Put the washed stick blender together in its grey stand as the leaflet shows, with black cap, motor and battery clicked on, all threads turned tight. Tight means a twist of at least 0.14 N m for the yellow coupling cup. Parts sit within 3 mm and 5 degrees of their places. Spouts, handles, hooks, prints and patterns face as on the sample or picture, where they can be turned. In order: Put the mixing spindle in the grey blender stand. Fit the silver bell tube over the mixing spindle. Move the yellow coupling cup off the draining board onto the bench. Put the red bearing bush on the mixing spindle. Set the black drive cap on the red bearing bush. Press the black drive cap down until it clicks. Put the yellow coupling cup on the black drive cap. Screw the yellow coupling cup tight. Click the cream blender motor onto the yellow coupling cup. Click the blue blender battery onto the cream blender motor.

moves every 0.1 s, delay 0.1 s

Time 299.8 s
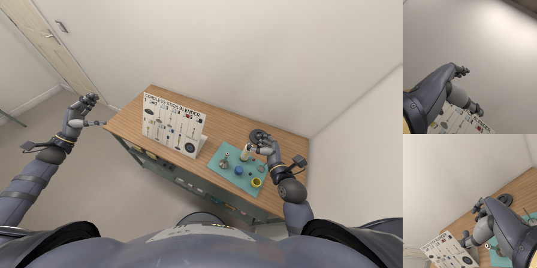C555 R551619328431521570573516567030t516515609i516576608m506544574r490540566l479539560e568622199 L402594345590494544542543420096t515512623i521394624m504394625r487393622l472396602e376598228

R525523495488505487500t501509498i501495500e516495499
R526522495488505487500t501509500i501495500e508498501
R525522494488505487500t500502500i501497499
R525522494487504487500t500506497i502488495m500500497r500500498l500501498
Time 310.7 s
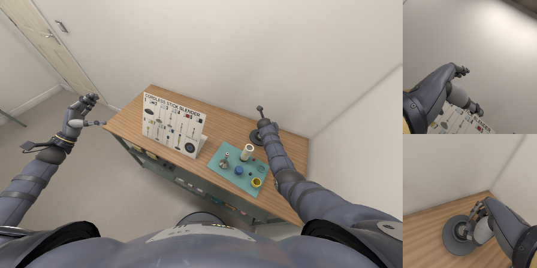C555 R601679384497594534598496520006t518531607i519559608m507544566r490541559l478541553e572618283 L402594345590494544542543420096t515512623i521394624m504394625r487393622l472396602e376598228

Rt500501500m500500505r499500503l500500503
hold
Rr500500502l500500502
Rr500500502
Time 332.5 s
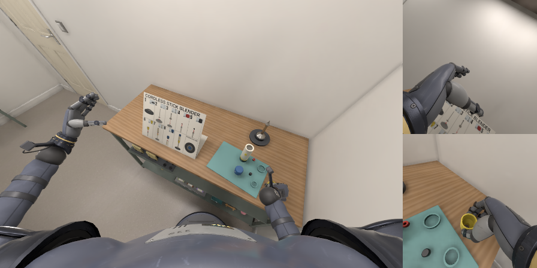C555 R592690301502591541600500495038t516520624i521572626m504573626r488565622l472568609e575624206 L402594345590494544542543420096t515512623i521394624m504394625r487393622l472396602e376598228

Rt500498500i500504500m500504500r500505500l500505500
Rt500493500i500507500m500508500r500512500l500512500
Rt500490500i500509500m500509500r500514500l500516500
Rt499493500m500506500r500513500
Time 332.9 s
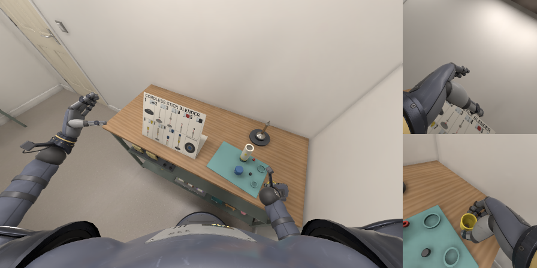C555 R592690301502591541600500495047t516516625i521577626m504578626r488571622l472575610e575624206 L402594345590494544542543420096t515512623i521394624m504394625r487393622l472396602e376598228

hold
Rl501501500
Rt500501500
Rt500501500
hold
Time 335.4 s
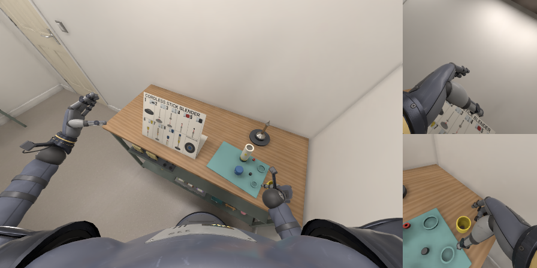C555 R592683298502591541600500495070t515489623i515605624m506544577r490540572l479537568e576621201 L402594345590494544542543420096t515512623i521394624m504394625r487393622l472396602e376598228

Rr500501496l500501496
Rr500500498l500500498
Rr500500499
hold
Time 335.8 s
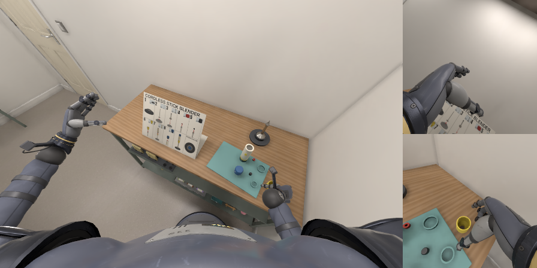C555 R592683298502591541600500495071t515488623i515605624m506543575r490540567l479539560e576621201 L402594345590494544542543420096t515512623i521394624m504394625r487393622l472396602e376598228

Rl500501500
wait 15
R499501505t501501500i500496501
R497501512499499500500t501509501i500484501
R494501519498495500500t500513501i500483497
R492502524497491500500t500513499i500486492
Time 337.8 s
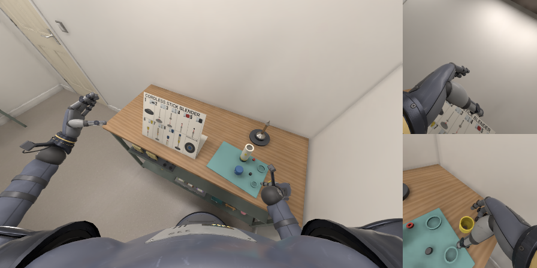C555 R591684302501591541600500497059t515494624i515594625m506543575r490540567l479539560e576622204 L402594345590494544542543420096t515512623i521394624m504394625r487393622l472396602e376598228

R491500526496487500500t500512493i501487484e514504521
R490498527495484500500t500513485i501489487e518502521
R488496526495483499500t500510485i501490492e517501522
R486494525495483499500t501511489i501491498
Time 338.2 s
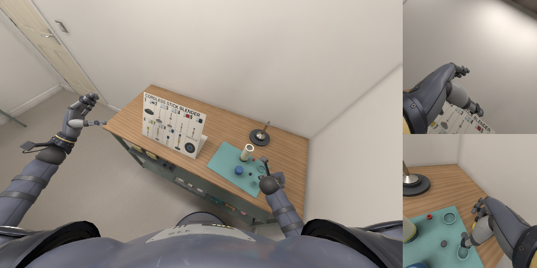C555 R586684313494594534598500518032t516513614i516576609m506543575r490540567l479539560e581625213 L402594345590494544542543420096t515512623i521394624m504394625r487393622l472396602e376598228

R485492525495483499500t502511495i501495499
R484491525496483499500t501510498i500495500
R483490524496483498500t500502500i500497500
R484490523495483498500t500499500i500498500
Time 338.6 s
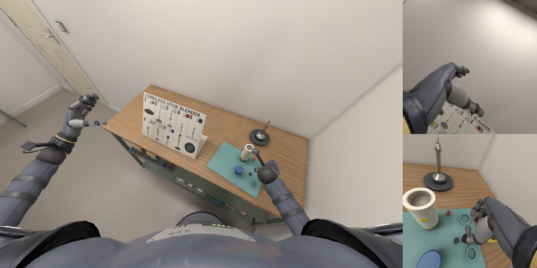C555 R579680324488596525591500543016t517525606i517568608m506543575r490540567l479539560e586625223 L402594345590494544542543420096t515512623i521394624m504394625r487393622l472396602e376598228

R487492522496484498500t500501500
R490495522496485498500
R497502521497485498500t500504499i501495498m500501499r500501498l500500499e513495523
R505509519497486497500t500502500i500499500m500501500r500500499e516493520
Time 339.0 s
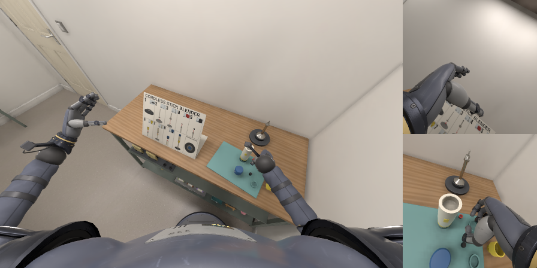C555 R574678333487598515578501563015t517526606i517567608m506543575r490540567l479539560e590625233 L402594345590494544542543420096t515512623i521394624m504394625r487393622l472396602e376598228

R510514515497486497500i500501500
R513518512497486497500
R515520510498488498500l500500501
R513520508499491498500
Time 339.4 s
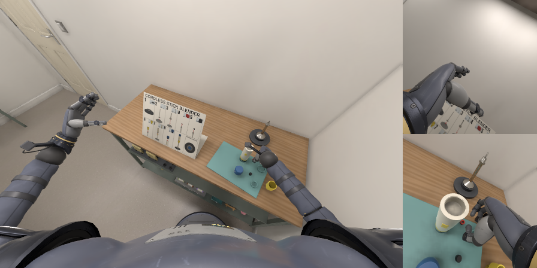C555 R579685340489599508562501578013t517527606i517567607m506544574r490540566l478539559e597622241 L402594345590494544542543420096t515512623i521394624m504394625r487393622l472396602e376598228

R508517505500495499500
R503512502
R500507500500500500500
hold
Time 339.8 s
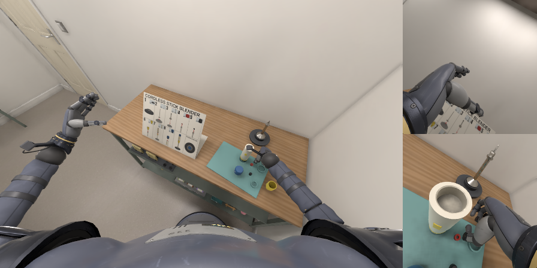C555 R582691341490599506557501582013t517527606i517567607m506544575r490540566l478539560e598621244 L402594345590494544542543420096t515512623i521394624m504394625r487393622l472396602e376598228

hold
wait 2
R498499496500501500500
R495499491500503500500
R491498486500507500500
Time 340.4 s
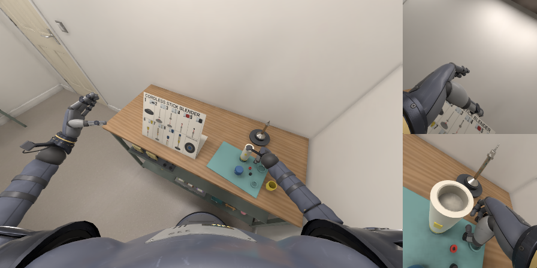C555 R581691341490599506558500582013t517527606i517567607m506544575r490540566l478539560e597621243 L402594345590494544542543420096t515512623i521394624m504394625r487393622l472396602e376598228

R489497483500510500500
R487496480500512500500
R486496478500514500500e484508484
R488498481501512500500e486506487
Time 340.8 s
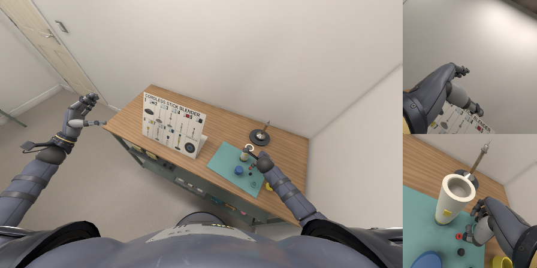C555 R577690334491599508568501573013t517527606i517567607m506544575r490540566l478539560e592624237 L402594345590494544542543420096t515512623i521394624m504394625r487393622l472396602e376598228

R491500486500508500500
R495504493500504500500
R498506498
R499505500
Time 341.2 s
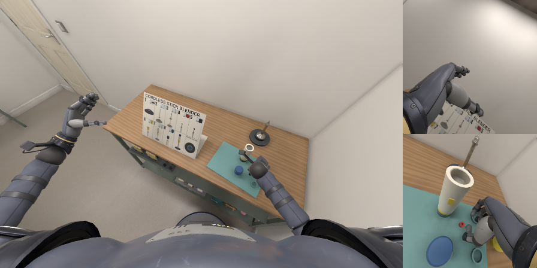C555 R573690328492599510578500563013t517527606i517567607m506544575r490540566l478539560e587626233 L402594345590494544542543420096t515512623i521394624m504394625r487393622l472396602e376598228

hold
R500500500
hold
hold
R500505500
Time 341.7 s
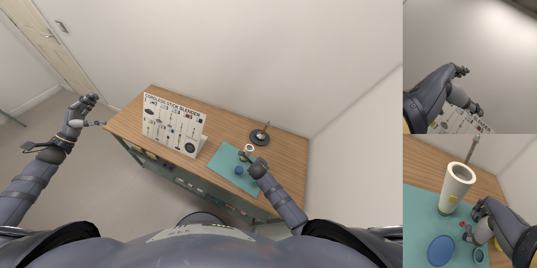C555 R572692327492599510578500563013t517527606i517567607m506544575r490540566l478539560e587627233 L402594345590494544542543420096t515512623i521394624m504394625r487393622l472396602e376598228

R500511501
R499518502
R498522502499500500500t501504500i500496500
R498518502t500505500
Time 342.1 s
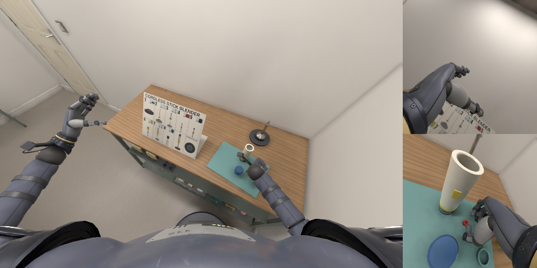C555 R572698328492599509578500563013t517527606i517567607m506544575r490540566l478539560e585627234 L402594345590494544542543420096t515512623i521394624m504394625r487393622l472396602e376598228

R499511501t500504500i500495500
R500505500t500502500i500495500
Ri500495500
Rt501502500i501495500
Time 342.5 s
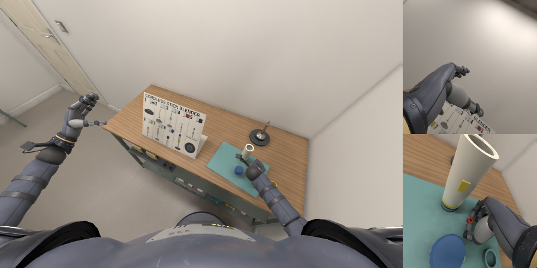C555 R572702328492599509577501563006t517532606i518562608m506544574r490540566l478539560e583628235 L402594345590494544542543420096t515512623i521394624m504394625r487393622l472396602e376598228

Rt500498500i500499500
Rt500501498i500498498m500500498r500501499l501500498
R500501500t500503498i500497498m500500497r500500497
Rt501504498m500500497l501500497
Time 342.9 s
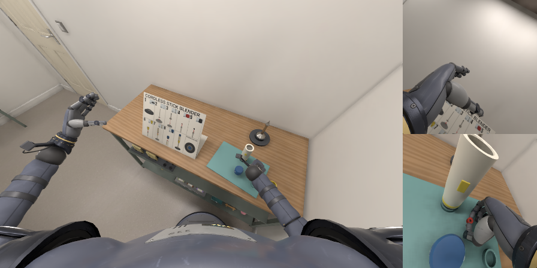C555 R572702328492599509578501563005t517532606i518560607m506544573r490540565l479539559e583628235 L402594345590494544542543420096t515512623i521394624m504394625r487393622l472396602e376598228

Ri500497499m500500497r500500497
Rt500503499i501496499m500500497r500500497l500500498
Rm500500497l500500498
Rm500500497r499500497l500500498
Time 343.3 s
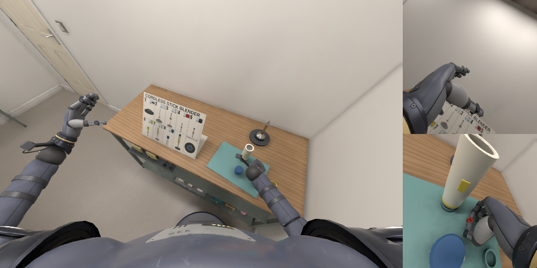C555 R572702328492599509578501563004t518533606i518560608m506544569r491540561l479540556e583628236 L402594345590494544542543420096t515512623i521394624m504394625r487393622l472396602e376598228

hold
Rm500500497r500501498l500501498
hold
hold
R500495500r499501499l500501499
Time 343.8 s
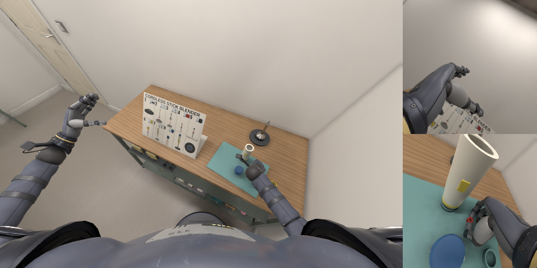C555 R572702328492599509578501563004t518533606i519560608m506544565r490541558l479540553e583628236 L402594345590494544542543420096t515512623i521394624m504394625r487393622l472396602e376598228

R501489500
R506483503500501500500
R512478506500502500500e512496502
R520472511500504500500e515494507
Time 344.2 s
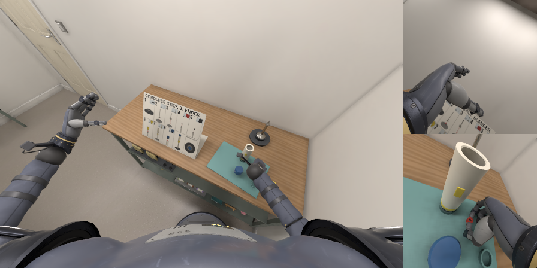C555 R573697329492599509578501563004t518533606i519560608m506544565r490541558l478541553e584628235 L402594345590494544542543420096t515512623i521394624m504394625r487393622l472396602e376598228

R527468517500506500500
R529467522500508500500
R529468525500510500500
R527468528500510500500
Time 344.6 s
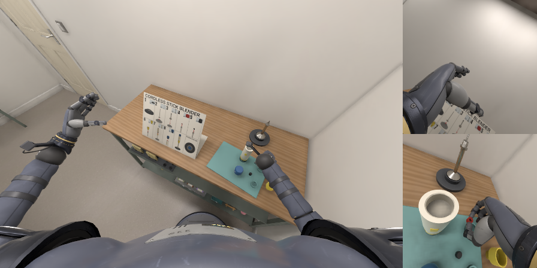C555 R583684336493599510583500556004t518533606i519560608m506544565r490541558l478541553e589625240 L402594345590494544542543420096t515512623i521394624m504394625r487393622l472396602e376598228

R525468530499510500500
R522469533500510500500
R519470536500510500500e499492540
R516470538500510499500
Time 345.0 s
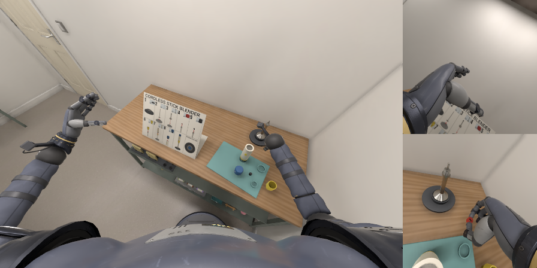C555 R595670349494599511591501542004t518533606i519560608m506544565r490541558l478541553e590624253 L402594345590494544542543420096t515512623i521394624m504394625r487393622l472396602e376598228

R513471540500509499500
R508474542500509500500
R504476542500510500500
R500481540500508500500
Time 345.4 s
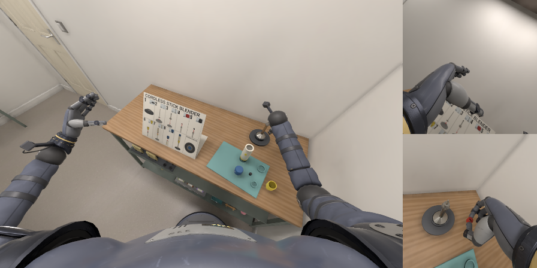C555 R601658367496599511596501528004t518533606i519560608m506544565r490541558l478541553e586618273 L402594345590494544542543420096t515512623i521394624m504394625r487393622l472396602e376598228

R498487535500505500500
R496496526
R496504516500501499500
R499508507
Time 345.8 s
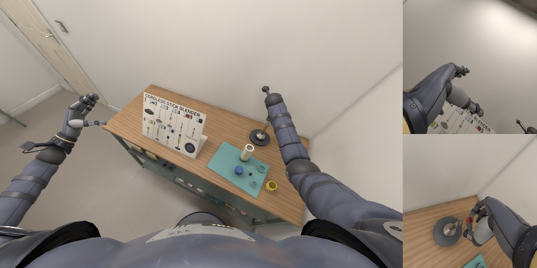C555 R600652382496599511598501520004t518533606i519560608m506544565r490541558l478541553e580610290 L402594345590494544542543420096t515512623i521394624m504394625r487393622l472396602e376598228

R500509502
R500506500501500500500
hold
hold
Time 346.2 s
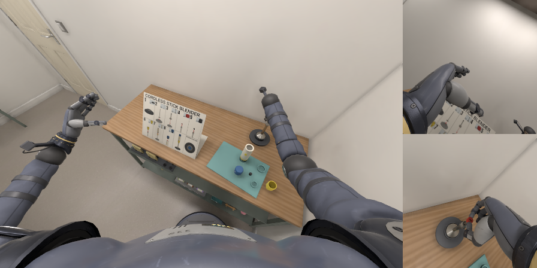C555 R599655384497599511598501520004t518533606i519560608m506544565r490541558l478541553e578609292 L402594345590494544542543420096t515512623i521394624m504394625r487393622l472396602e376598228

hold
hold
R501504499
R501508499t500502500i500495498r500501500
R500511499
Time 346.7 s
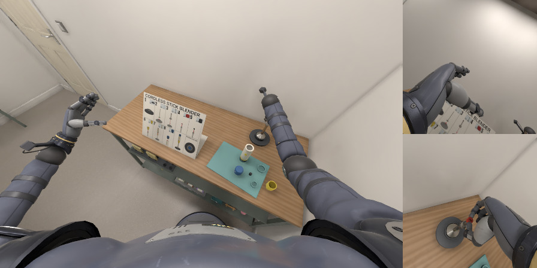C555 R600656384497599511598500520004t518533606i519560608m506544565r490541558l478541553e578609292 L402594345590494544542543420096t515512623i521394624m504394625r487393622l472396602e376598228

R500512499
R500511499
R499509500
hold
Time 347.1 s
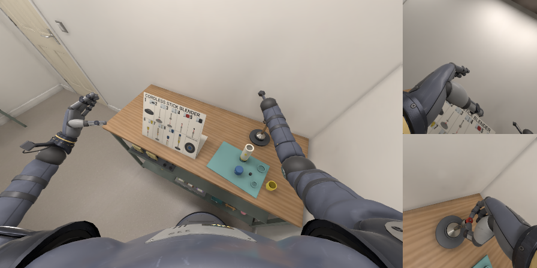C555 R600661383497599511598500520004t518532607i518559608m506544565r490542558l478541552e577610291 L402594345590494544542543420096t515512623i521394624m504394625r487393622l472396602e376598228

R500501500
hold
hold
hold
Rt500501499i500498499
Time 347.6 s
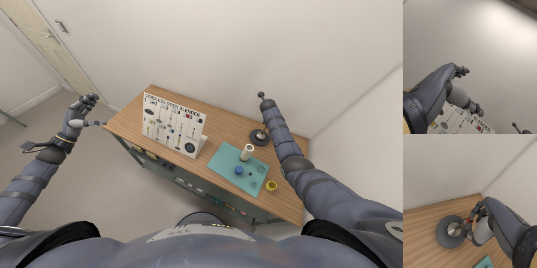C555 R600662383497599511598500520004t518532607i518559608m506544565r490542558l478541552e577610292 L402594345590494544542543420096t515512623i521394624m504394625r487393622l472396602e376598228

Rt500499500i500499500
Rt500498500i500501500
Rt500497501i500503500
Rt500496501i500504500
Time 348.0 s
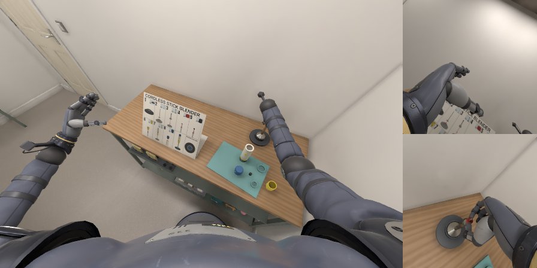C555 R600662383497599511598500520006t518531607i518560608m506544565r490542558l478541552e577610292 L402594345590494544542543420096t515512623i521394624m504394625r487393622l472396602e376598228

Rt499495500i499507500m500500502r500500502l500500501
Rt499497499m500499506r500500503l501498503
R500500500t500499499m500500506r500500504l500499503
Rm500500506r500500504l501498503
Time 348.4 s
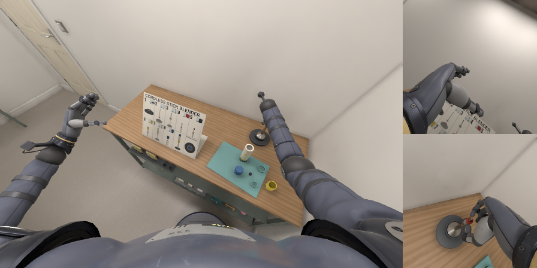C555 R600662383497599511598500520014t517526607i517567608m506543569r490542560l478540555e577610292 L402594345590494544542543420096t515512623i521394624m504394625r487393622l472396602e376598228

Rr500500502l501498503
Rr500500502l501499503
Rm500500501r500500502
Rm500500501
Rr500499501l500500501
Rr500499501
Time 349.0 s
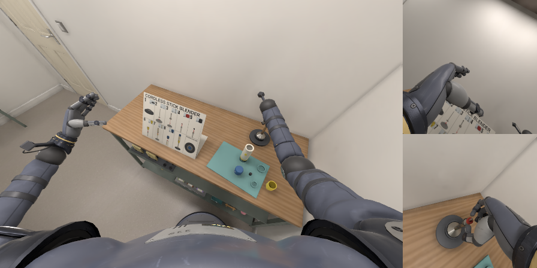C555 R600662383497599511598500520014t517526607i517568608m506543574r490542565l479539559e577610292 L402594345590494544542543420096t515512623i521394624m504394625r487393622l472396602e376598228

R500498499
R501493496r500499501
R502487490
R503480483e514508484
R500480476500498500500e517511477
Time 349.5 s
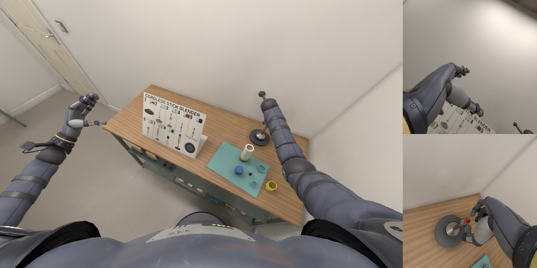C555 R600659381497599511598500520014t517526607i517568608m506543574r490540566l479539559e578611289 L402594345590494544542543420096t515512623i521394624m504394625r487393622l472396602e376598228

R494487469499495500500
R489497462498493500500
R484506456497492500500
R480515455497490499500
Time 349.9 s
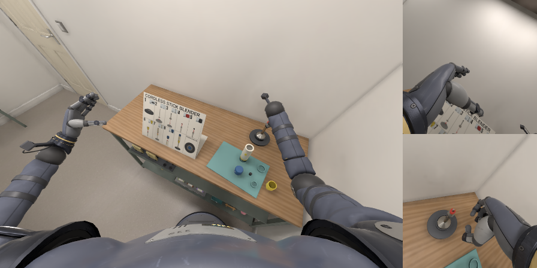C555 R597653368497599510597500526014t517526607i517568608m506543574r490540566l479539559e585617277 L402594345590494544542543420096t515512623i521394624m504394625r487393622l472396602e376598228

R478520456497489499500
R477524457497490499500e507510458
R478526459498490499500
R478528461498489499500
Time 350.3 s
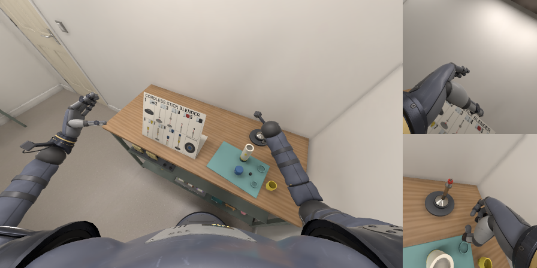C555 R588662348497600506592500540014t517526607i517568608m506543574r490540566l479539559e588624258 L402594345590494544542543420096t515512623i521394624m504394625r487393622l472396602e376598228

R478529461497489499500
R478531462497490499500
R479533464498490499500
R481533469498491499500e502499475
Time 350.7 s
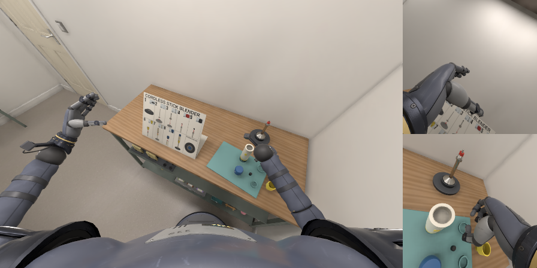C555 R578674331499600502584500555014t517526607i517568608m506543574r490540566l479539559e589626241 L402594345590494544542543420096t515512623i521394624m504394625r487393622l472396602e376598228

R484532475499494499500e500500482
R490527483499497500500
R495519491
R498511498500499500500
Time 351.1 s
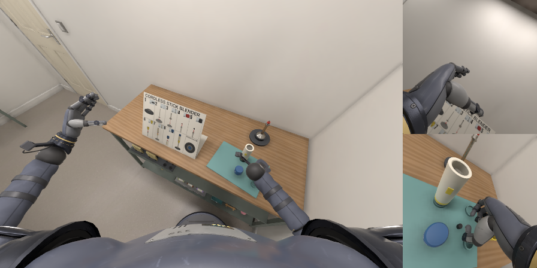C555 R571688320500600500578500563014t517526607i517568608m506543574r490540566l479539559e588626232 L402594345590494544542543420096t515512623i521394624m504394625r487393622l472396602e376598228

hold
hold
hold
hold
hold
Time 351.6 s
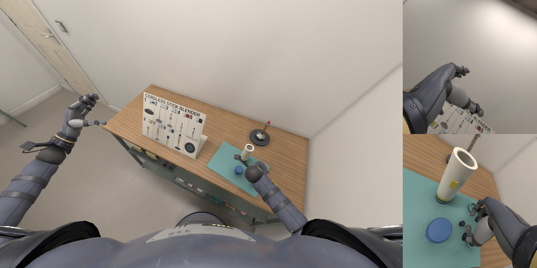C555 R571691319500600500577500563014t517526607i517568608m506543574r490540566l479539559e588626232 L402594345590494544542543420096t515512623i521394624m504394625r487393622l472396602e376598228

R501505500
R501512500
R500518500500501500500
R500522500t500504500i501495500
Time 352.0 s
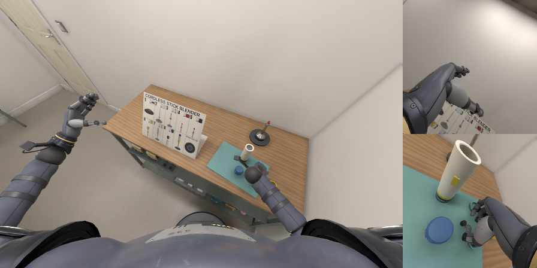C555 R571694319500600500578500563014t517526607i517568608m506543574r490540566l479539559e587626232 L402594345590494544542543420096t515512623i521394624m504394625r487393622l472396602e376598228

R499518500t500505500
R500511500i501494500
R500505500i500494500
Rt500501500i500494500
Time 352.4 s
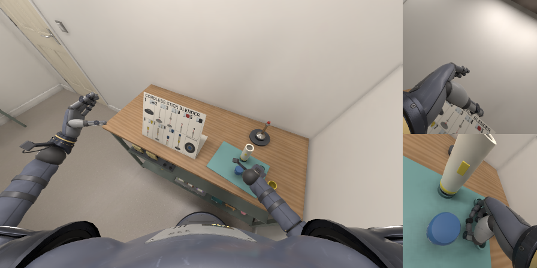C555 R571701319500600500578500563007t517531607i518562608m506543574r490540566l479539559e584627233 L402594345590494544542543420096t515512623i521394624m504394625r487393622l472396602e376598228

Rt500502500i501494500
Rt500499499i500498498
Rt501502498i501497497m500500498r500500498l500501498
Rm500500497r500500497l501500497
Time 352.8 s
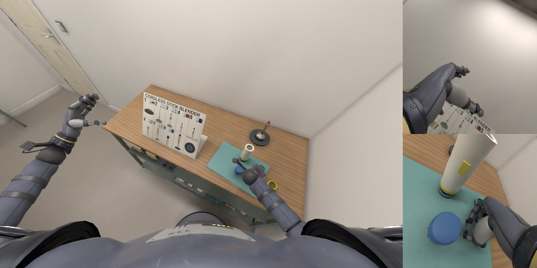C555 R571701319500600500578500563005t517530607i518558608m506543574r490540566l479539559e584628233 L402594345590494544542543420096t515512623i521394624m504394625r487393622l472396602e376598228

Rt500504499i500496499m500500497r500500497l501501497
Ri500496499m500500497r500500497l501501497
Rm500500497r500500497
Rm500500497r500500497l500500498
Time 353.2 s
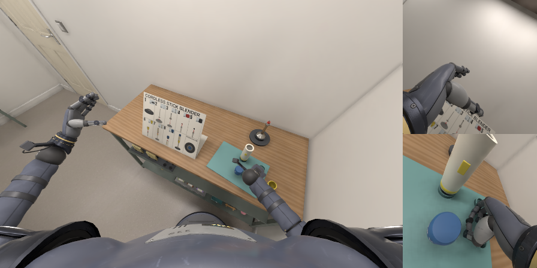C555 R571701319500600500578500563003t518533606i518558608m506543570r490540562l479540555e584628233 L402594345590494544542543420096t515512623i521394624m504394625r487393622l472396602e376598228

Rm500500497r500500497l500500498
hold
Ri501495497m500501498r500501498l500501499
hold
hold
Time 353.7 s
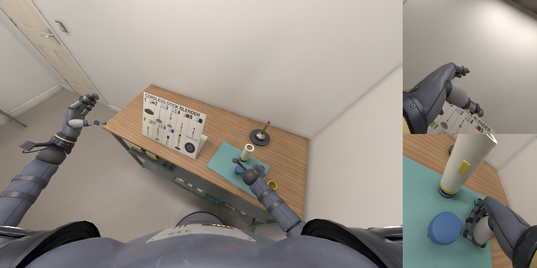C555 R571701319500600500578500563004t518533606i518558608m506544566r490541558l478541553e584628233 L402594345590494544542543420096t515512623i521394624m504394625r487393622l472396602e376598228

R501494500m500500499r500501499l500501499
R501487500
R502476503500501500500e508496500
R503466507500502500500e509496504
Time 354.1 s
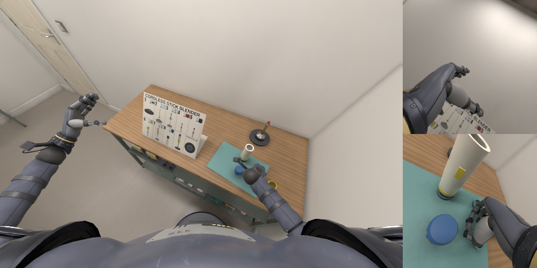C555 R571697319500600500578500562004t518533606i518558608m506544565r490542557l478542552e585627232 L402594345590494544542543420096t515512623i521394624m504394625r487393622l472396602e376598228

R506458515500504500500e506498510
R509455521500507500500e502500518
R512455526500509500500
R513458530500509500500
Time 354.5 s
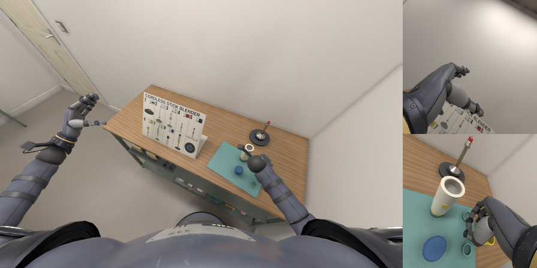C555 R574679326500600501583500556004t518533606i518558608m506544565r490542557l478542552e588626237 L402594345590494544542543420096t515512623i521394624m504394625r487393622l472396602e376598228

R514461533499509500500
R516463536499509500500
R517466538500509500500
R518470540500509500500e497490545
